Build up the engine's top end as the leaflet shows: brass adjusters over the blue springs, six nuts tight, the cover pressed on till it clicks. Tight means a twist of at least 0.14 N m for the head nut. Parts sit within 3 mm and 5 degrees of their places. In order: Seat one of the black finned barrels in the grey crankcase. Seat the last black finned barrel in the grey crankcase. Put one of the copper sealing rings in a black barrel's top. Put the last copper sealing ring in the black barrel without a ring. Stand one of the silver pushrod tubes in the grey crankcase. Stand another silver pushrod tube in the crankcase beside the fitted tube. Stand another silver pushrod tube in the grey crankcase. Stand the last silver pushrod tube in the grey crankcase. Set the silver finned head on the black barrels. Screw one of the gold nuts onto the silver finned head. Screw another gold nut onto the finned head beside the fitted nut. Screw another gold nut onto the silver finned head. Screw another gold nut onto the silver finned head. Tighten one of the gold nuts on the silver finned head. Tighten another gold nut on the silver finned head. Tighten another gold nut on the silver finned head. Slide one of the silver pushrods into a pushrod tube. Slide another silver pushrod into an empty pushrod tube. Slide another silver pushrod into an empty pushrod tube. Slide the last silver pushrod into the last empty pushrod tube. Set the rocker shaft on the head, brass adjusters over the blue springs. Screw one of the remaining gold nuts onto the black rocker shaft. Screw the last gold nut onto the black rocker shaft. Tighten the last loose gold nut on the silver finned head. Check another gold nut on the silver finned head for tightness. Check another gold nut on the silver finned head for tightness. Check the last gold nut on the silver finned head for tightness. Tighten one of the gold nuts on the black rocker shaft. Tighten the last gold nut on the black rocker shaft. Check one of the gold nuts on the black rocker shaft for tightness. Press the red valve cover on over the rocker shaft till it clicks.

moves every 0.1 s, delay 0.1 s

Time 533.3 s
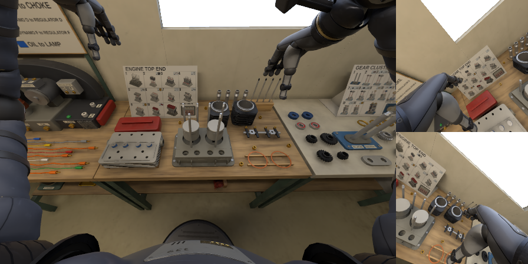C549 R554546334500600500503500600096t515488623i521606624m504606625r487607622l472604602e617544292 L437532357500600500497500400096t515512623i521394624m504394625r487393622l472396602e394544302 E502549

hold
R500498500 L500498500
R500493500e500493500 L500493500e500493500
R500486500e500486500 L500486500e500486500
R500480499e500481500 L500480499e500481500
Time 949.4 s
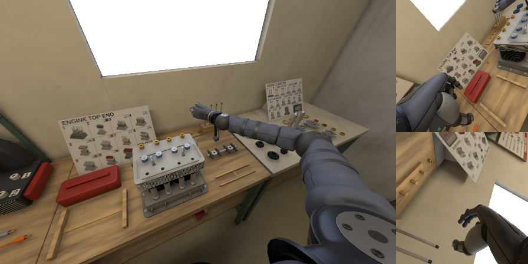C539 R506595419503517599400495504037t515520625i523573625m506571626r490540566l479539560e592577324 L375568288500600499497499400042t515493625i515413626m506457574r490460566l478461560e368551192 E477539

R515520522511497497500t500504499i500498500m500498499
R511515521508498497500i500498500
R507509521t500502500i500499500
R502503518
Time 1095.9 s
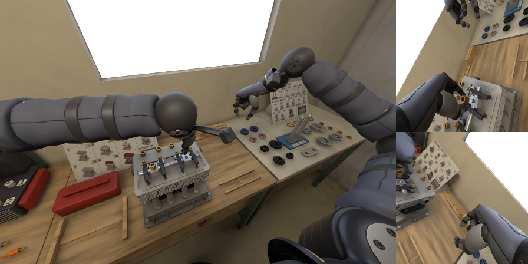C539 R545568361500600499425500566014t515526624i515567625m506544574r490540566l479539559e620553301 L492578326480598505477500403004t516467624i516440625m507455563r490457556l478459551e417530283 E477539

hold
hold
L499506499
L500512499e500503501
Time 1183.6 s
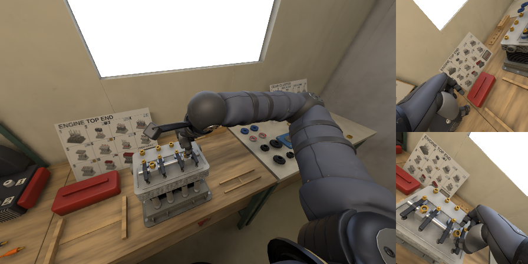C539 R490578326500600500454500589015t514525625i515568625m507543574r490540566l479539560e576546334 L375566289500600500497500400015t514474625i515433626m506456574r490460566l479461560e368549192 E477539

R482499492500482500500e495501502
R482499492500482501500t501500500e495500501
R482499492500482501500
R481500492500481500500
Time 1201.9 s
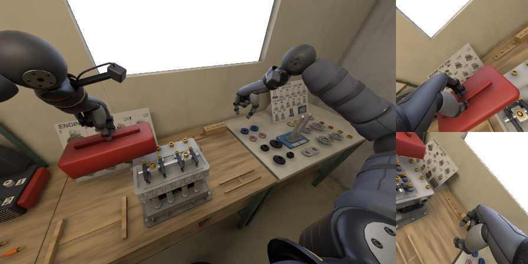C539 R546566362501600501426500567016t515525625i515569626m506544574r490540566l478539559e620553302 L440561323504599491540490409010t516465624i523439625m507440626r490457556l478459551e385523254 E477539

L549496498500501500500e529487524
L548496498e531487523
L548496498e533488522
L546496497e534489520
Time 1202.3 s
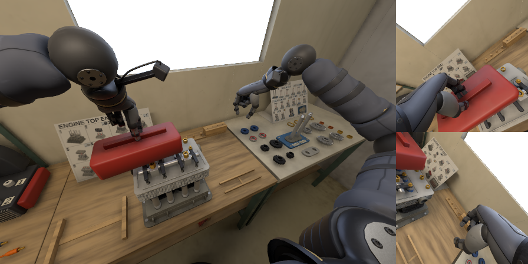C539 R546566362501600501426500567016t515525625i515569626m506544574r490540566l478539559e620553302 L461560322504599491540490409010t515465624i524439625m505440626r490457556l478459551e398518265 E477539

L542497497500501499500e531491516
L527503498
L512508499
L502506499
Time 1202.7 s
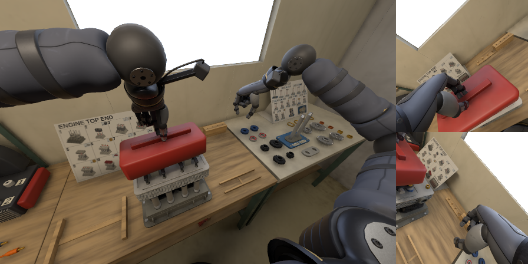C539 R546566362501600501426500567016t515525625i515569626m506544574r490540566l478539559e619553302 L477560321504599491539490408010t515465624i524439625m505440626r490457556l478459551e410514272 E477539

hold
hold
hold
hold
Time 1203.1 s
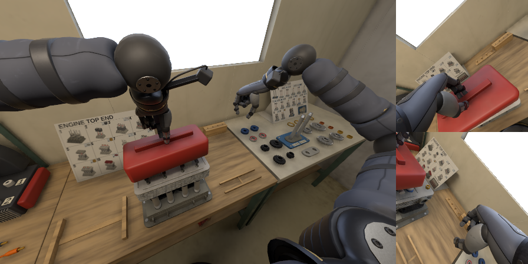C539 R546566362501600501426500567016t515525625i515569626m506544574r490540566l478539559e620553302 L479562321504599491539490409010t515465624i524439625m505440626r490457556l478459551e411515273 E477539

L500499500
hold
hold
hold
L501503500501502502500
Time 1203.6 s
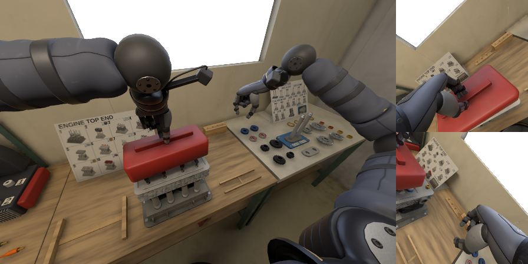C539 R546566362501600501426500567016t515525625i515569626m506544574r490540566l478539559e620553302 L479562321504599491539490408010t515465624i524439625m505440626r490457556l478459551e411515273 E477539

L501509500501503503500
L501513500
L500514500500501500500
L500514499501501500500
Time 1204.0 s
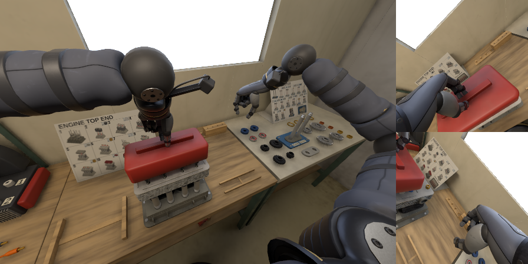C539 R546566362501600501426500567016t515525625i515569626m506544574r490540566l478539559e619553302 L479565322501600491537491407010t515465624i524439625m505440626r490457556l478459551e411516274 E477539

L499514499
L500514499500500500500t501476491
L500513499
L500507500
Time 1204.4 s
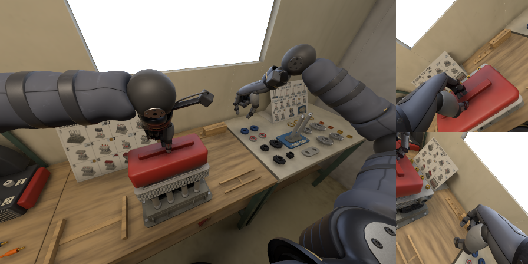C539 R546566362501600501426500567016t515525625i515569626m506544574r490540566l478539559e620553302 L479572321501600492536492407010t515465624i524439625m505440626r490457556l478459551e410520275 E477539

L500501500
hold
hold
hold
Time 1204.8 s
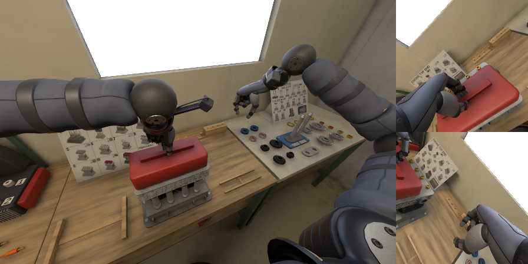C539 R546566362501600501426500567016t515525625i515569626m506544574r490540566l478539559e620553302 L479574321501600492536492407010t515465625i524440625m505440625r490457556l478459551e410521276 E477539

L499500499501499499500
L498503499501499497500
L499504499
L500503499
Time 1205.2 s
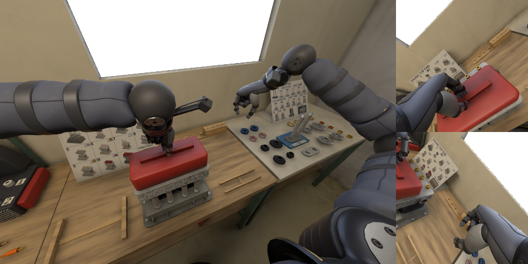C539 R546566362501600501426500567016t515525625i515569626m506544574r490540566l478539559e619553302 L478575321503600492537492407010t515465625i524440625m505440625r490457556l478459551e409521275 E477539

L500502499
hold
hold
L499499500
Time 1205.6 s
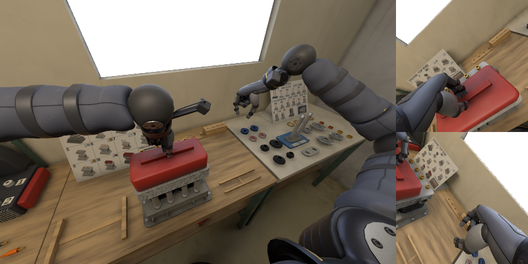C539 R546566362501600501426500567016t515525625i515569626m506544574r490540566l478539559e619553302 L478577321504600493536492407010t515466625i524440625m505440625r490457556l478459551e408522275 E477539

hold
L500502500
L500505500
L499507499
L499509499
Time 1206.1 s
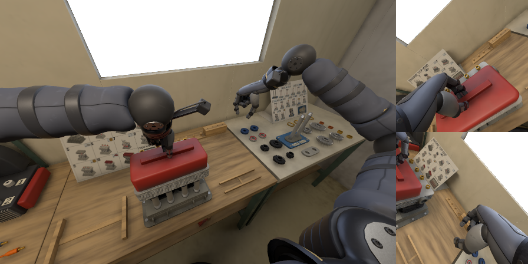C539 R546566362501600501426500567016t515525625i515569626m506544574r490540566l478539559e619553302 L479577322504600493536492407010t515466625i524440625m505441625r490457556l478459551e409523276 E477539

L499510500
L499510500
L499511499t503473489i498511496m500512495
L499512499
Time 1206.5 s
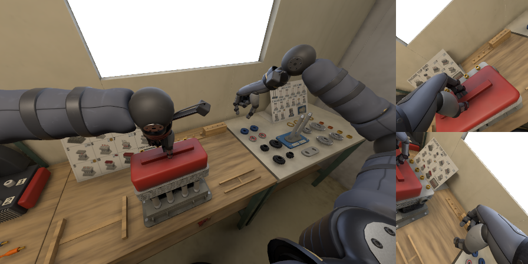C539 R546566362501600501426500567016t515525625i515569626m506544574r490540566l478539559e619553303 L479577322505600494537493407010t515466625i524441625m505441624r490457556l478459551e408523277 E477539

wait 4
L499513499
hold
hold
L499508499
L499506499t502479492i498508497m500509496
Lt500493498i499503499m500503499
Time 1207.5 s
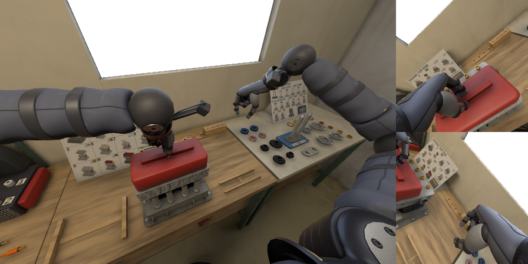C539 R546566362501600501426500567016t515525625i515569626m506544574r490540566l478539559e619553302 L479577322504600494537493407010t515466625i524441625m505441625r490457556l478459551e408523276 E477539

L499505499t500501500i500499500m500499500
Lt500502500i500498500m500498500
Lt500503500i500496500m500497500
Lt500503500i501495501m500496501
Lt500509499i501486501m500488501r500502504l500501504
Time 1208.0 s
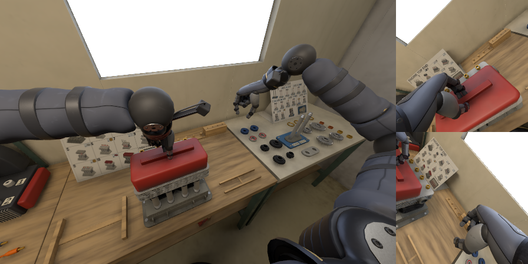C539 R546566362501600501426500567016t515525625i515569626m506544574r490540566l478539559e619553302 L479578322504600493537492407014t515469625i524440624m505440624r490457556l478459551e408523276 E477539

Li500484501m500486501r500501503l500501503
Lt500505500i500483502m501485502r500502506l501502505
Li500485502m501488502r500501504l500500503
Li500487502m501490502r500500504l500500503
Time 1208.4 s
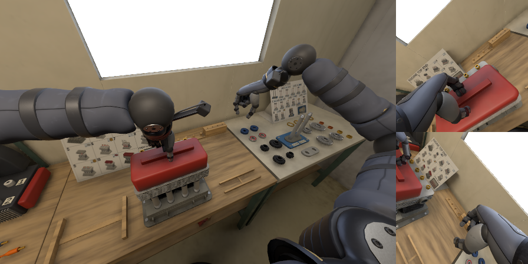C539 R546566362501600501426500567016t515525625i515569626m506544574r490540566l478539559e619553303 L479577321504600493536492407032t515478624i523431624m506430624r490459560l478460554e408523277 E477539

Li500488502m501492502r500500502
Li501488502r500500502l501500502
Lm501495502r500500502
Lm501496502r500500502
L498505503m501497502r500501501l500501501
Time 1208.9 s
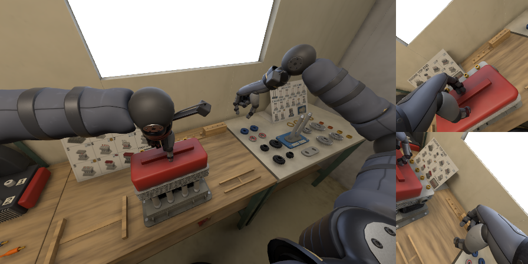C539 R546566362501600501426500567016t515525625i515569626m506544574r490540566l478539559e619553303 L479577321504600494536493407037t515478625i523427625m507425625r490459565l479460558e408523277 E477539

L498495503i502490501m500497502
L498484502i501497501m500500501
L495475498500501500500i500506500m499504500
L488472492500502500500t500502500i499507499m499503499
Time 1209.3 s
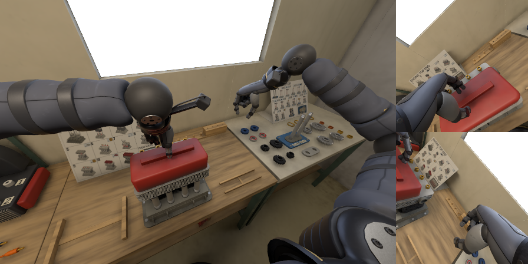C539 R546566362501600501426500567016t515525625i515569626m506544574r490540566l478539559e620553302 L478574321504600493537492407041t515478625i524419626m507423627r490460566l478461559e409521275 E477539

L473478484501504500500
L459488479501506500500t500504499i500499499m500498499e459501468
L451493476501508500500t500503500e454506460
L450494475501508501500t500504500i500497500m500496500e455511456
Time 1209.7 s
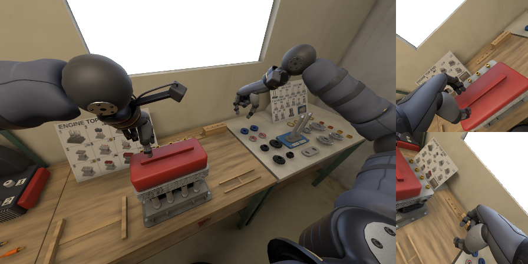C539 R546566362501600501426500567016t515525625i515569626m506544574r490540566l478539559e619553302 L465565314503600494530493405040t515481624i524425625m506425625r490460566l478461559e397520266 E477539

L452495475501508501500e458515453
L453495475501508501500t501504500i500496500m500496500
L452495475501507501500i500497500
L451495475501507500500t500503500i500497500m500497500
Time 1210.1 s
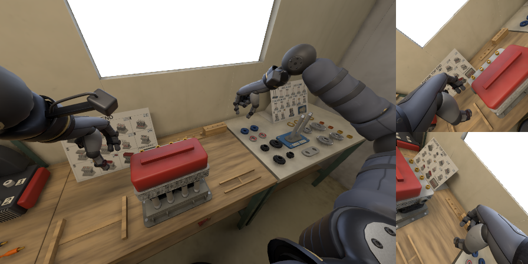C539 R546566362501600501426500567016t515525625i515569626m506544574r490540566l478539559e619553302 L444562304502600496518496402049t515485624i524421625m506421625r490460566l478461559e379526245 E477539

L451495475501508500500t500503500i500497500
L451495475501508501500t500504500i500497500m500497500
L452494475501507501500i500497500m500497500e489521442
R501500500 L453494475500507501500t500503500i500497500m500496500e494519445
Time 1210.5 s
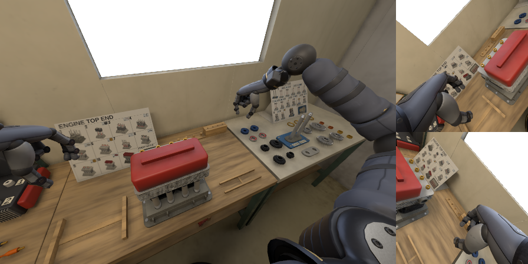C539 R546566362501600501426500567016t515525625i515569626m506544574r490540566l478539559e620553302 L423560293501600498507498400056t515489624i524418625m506418625r490460566l478461559e368537220 E477539

L457495477501507501500t500503500i500497500
L463496481501506501500t500502500
L478498489500504500500
L493499497
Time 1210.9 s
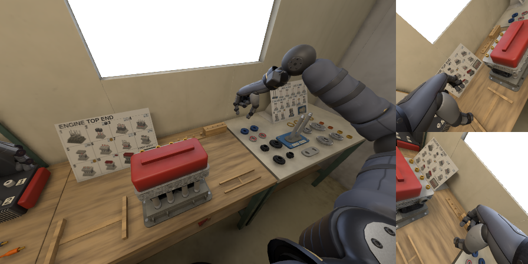C539 R546566362501600501426500567016t515525625i515569626m506544574r490540566l478539559e620553302 L405558284500600500498500400062t515492625i524415625m506415625r490460566l478461559e367545199 E477539

L500500501
hold
hold
hold
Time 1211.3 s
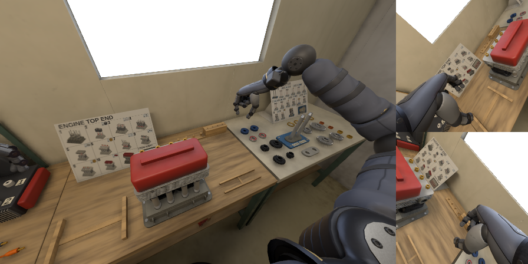C539 R546566362501600501426500567016t515525625i515569626m506544574r490540566l478539559e619553302 L405558284500600499497499400062t515492625i524414625m506415625r490460566l478461559e367546197 E477539

hold
hold
hold
hold
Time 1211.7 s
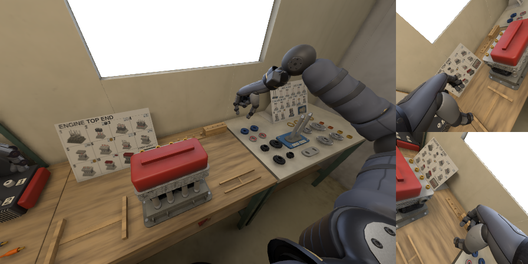C539 R546566362501600501426500567016t515525625i515569626m506544574r490540566l478539559e620553302 L405558284500600499497499400062t515492625i524414625m506415625r490460566l478461559e367546198 E477539

hold
hold
hold
hold
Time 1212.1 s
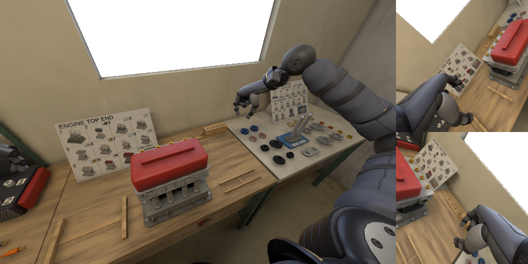C539 R546566362501600501426500567016t515525625i515569626m506544574r490540566l478539559e620553302 L405558284500600499497499400062t515492625i524414625m506415625r490460566l478461559e367546198 E477539

hold
hold
hold
hold
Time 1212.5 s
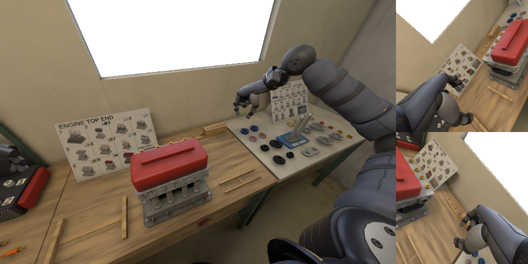C539 R546566362501600501426500567016t515525625i515569626m506544574r490540566l478539559e620553302 L405558284500600499497499400062t515492625i524414625m506415625r490460566l478461559e367546198 E477539

done
